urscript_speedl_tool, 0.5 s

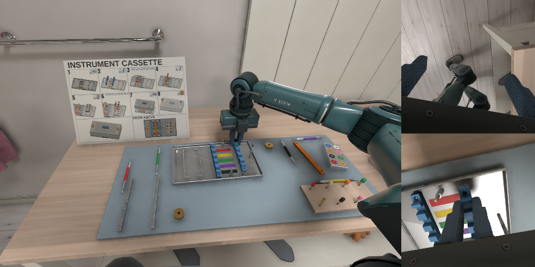R 119 437 471, 0 100 0, 99 0 11, 13. L -487 327 8, -1 100 0, 30 0 95, 110. Base. Camera 1309, 0 65 76, 100 0 0

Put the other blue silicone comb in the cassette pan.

speedl(in_tool([0.000, -0.001, 0.037, 0.00, 0.00, 0.00]), a=5) # right
rq_move(255) # right
speedl(in_tool([0.000, 0.000, 0.000, 0.00, 0.00, 0.00]), a=5) # left
rq_move(0) # left
set_base([0.000, 0.000, 0.000])
